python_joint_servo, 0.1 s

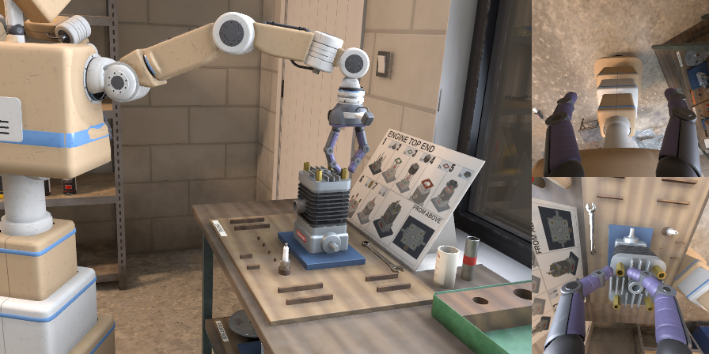R joints 1 120 -92 47 5 73 -27, 26 -817 238, 0 0 -100, -51 86 0, 20, tips 0 -19 146, 0 18 146. L joints 117 -14 -91 91 -82 25 -73, 282 -30 212, 0 0 -100, 0 -100 0, 126, tips 0 75 146, 0 -74 147. Torso joints 492. Base. Camera -1159 -833 529, 95 16 -27, 18 -98 4
right.servo_j([0.025, 2.093, -1.604, 0.814, 0.091, 1.275, -0.465])
right.gripper.move(0.020)
right.move_thumb(0.000, -0.019, 0.146)
right.move_index(0.000, 0.018, 0.146)
left.servo_j([2.045, -0.248, -1.583, 1.587, -1.431, 0.434, -1.278])
left.gripper.move(0.126)
left.move_thumb(0.000, 0.075, 0.146)
left.move_index(0.000, -0.074, 0.147)
torso.move(0.492)
base.move(0.000, 0.000, 0.000)

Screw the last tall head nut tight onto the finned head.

right.servo_j([0.026, 2.088, -1.605, 0.814, 0.090, 1.270, -0.466])
right.gripper.move(0.009)
right.move_thumb(0.000, -0.013, 0.146)
right.move_index(0.000, 0.014, 0.147)
